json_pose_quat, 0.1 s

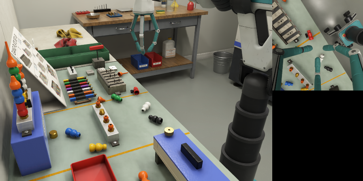R 310 -335 209, 0 2 -100, -35 94 2, 31, tips 0 -22 200, 19 11 200, -19 11 200. Base. Camera 796 452 510, -44 -77 -47, -87 50 -1
{"arm": {"position": [0.310, -0.335, 0.209], "rotation": [0.000, 0.177, -0.984, -0.011], "gripper": 0.031, "thumb": [0.000, -0.022, 0.200], "index": [0.019, 0.011, 0.200], "middle": [-0.019, 0.011, 0.200]}, "base": [0.000, 0.000, 0.000]}

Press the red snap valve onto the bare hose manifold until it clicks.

{"arm": {"position": [0.322, -0.335, 0.187], "rotation": [0.000, 0.164, -0.986, -0.011], "thumb": [0.000, -0.021, 0.200], "middle": [-0.018, 0.011, 0.200]}}
